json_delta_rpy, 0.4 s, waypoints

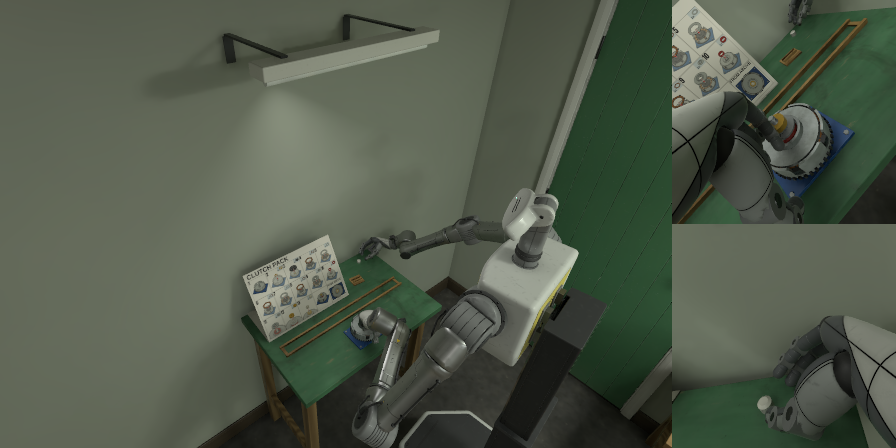R 812 -232 34, 26 76 -60, 94 -33 -1, 32, tips 15 27 134, 26 75 135, 7 75 135, -11 44 71. L 455 142 88, 0 -1 -100, -90 43 0, 37, tips 13 -12 129, 16 -84 130, 7 -47 80, -11 -43 71. Camera -148 935 1377, 56 -56 -61, -71 -70 -1

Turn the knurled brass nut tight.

{"right": {"position": {"x": 1.2, "y": 0.0, "z": -1.2}, "rotation": {"roll": 0.0, "pitch": 0.1, "yaw": 0.0}, "thumb": {"thumb_x": -0.2, "thumb_y": 0.1, "thumb_z": 0.1}, "index": {"index_x": 0.0, "index_y": -0.3, "index_z": -0.3}, "middle": {"middle_x": 0.0, "middle_y": -0.3, "middle_z": -0.1}, "ring": {"ring_x": 0.0, "ring_y": -0.3, "ring_z": -0.1}}, "left": {"position": {"x": 33.1, "y": -6.3, "z": -1.1}, "rotation": {"roll": 0.0, "pitch": 0.2, "yaw": 0.1}, "grip": 0.39, "thumb": {"thumb_x": -0.2, "thumb_y": 0.1, "thumb_z": -0.3}, "index": {"index_x": 0.3, "index_y": -5.4, "index_z": 0.0}, "middle": {"middle_x": 0.0, "middle_y": 0.0, "middle_z": -0.5}, "ring": {"ring_x": 0.0, "ring_y": -0.1, "ring_z": -0.1}}}
